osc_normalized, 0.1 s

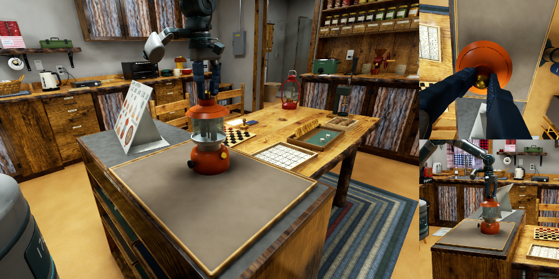R 647 81 266, 0 0 -100, -99 14 0, 26. Camera 251 -470 388, 56 74 -37, 79 -61 -5

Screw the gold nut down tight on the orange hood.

[0.007, 0.015, 0.000, 0.003, 0.001, -0.333, 0.50]
